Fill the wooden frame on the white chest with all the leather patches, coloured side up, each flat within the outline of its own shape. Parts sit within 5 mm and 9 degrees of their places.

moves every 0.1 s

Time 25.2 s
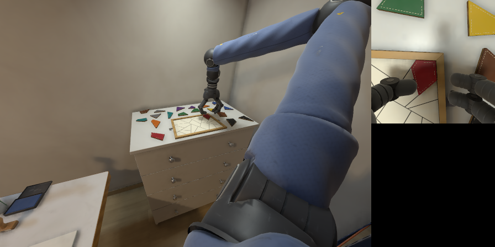C532 R540601444503600501595497531047t500464659i515534660m485534660e609482363 E449532

R540494499499544501500e512496485
R544496498500548500500
R543498498500549500500
R544499498500549500500e513500486
R544499498500549500500e509496486
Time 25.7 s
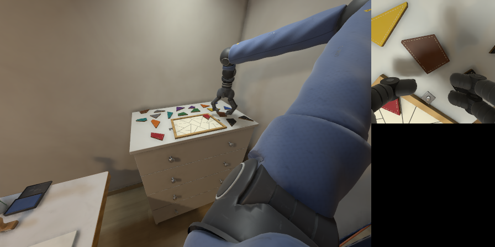C532 R564600444501600499581499441047t500464659i515534660m485534660e618482353 E449532

R543497497500549499500e515505487
R542498498500548500500e519513490
R543501498500548500500e510501489
R543503498500548499500e508500490
R543506498500549499500
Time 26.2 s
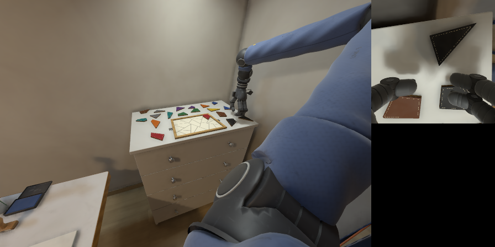C532 R587601444499600499504499400047t500464659i515534660m485534660e626482344 E449532

R541509498500546499500
R535510498500538500500
R525508498500528500500
R513505498500516499500
R505502499500507499500
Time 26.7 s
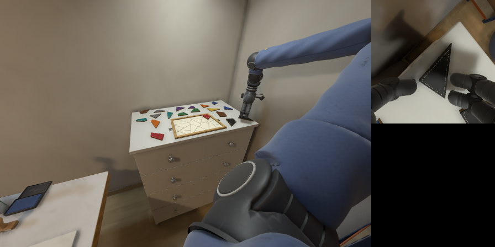C532 R600606443498600499454499411047t500464659i515534660m485534660e633489340 E449532

hold
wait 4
R499498499
hold
hold
R499503500
